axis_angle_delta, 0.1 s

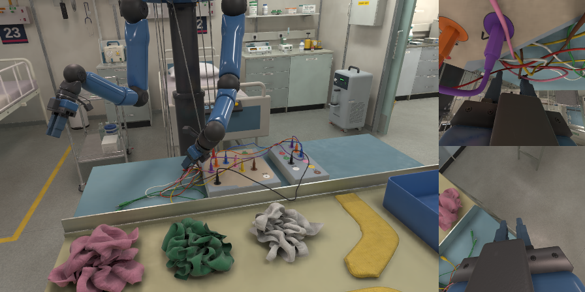R 432 -530 254, 45 -40 -80, -66 -75 0, 21. L 424 -67 66, -50 -41 -77, 64 -77 0, 40. Base. Camera 1484 -136 630, -89 17 -42, 20 98 -3

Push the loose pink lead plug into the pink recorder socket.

right position: 0.0 0.0 0.0
left position: -1.7 0.5 -0.6; rotation: 0.04 0.97 -0.25 0.2
base: 0.0 0.0 0.0
